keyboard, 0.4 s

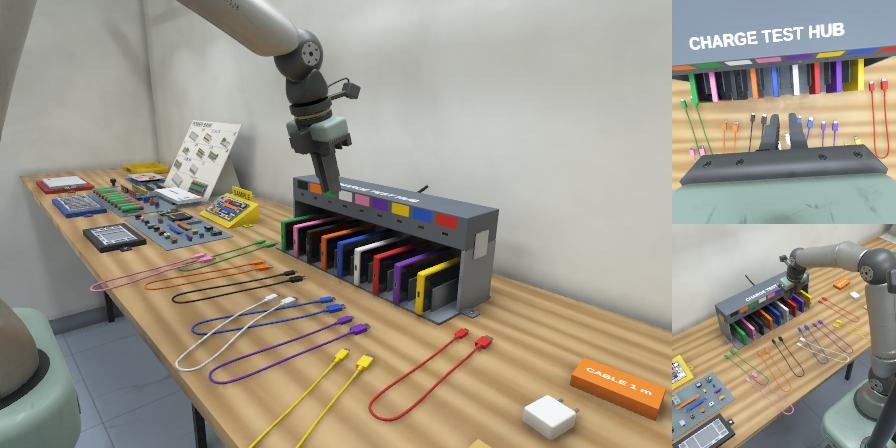R -9 143 749, 22 95 19, 66 0 -76, 13. Base. Camera 344, 0 28 96, 100 -1 0

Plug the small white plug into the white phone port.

> a68 f66 s31 k7 q7 j6
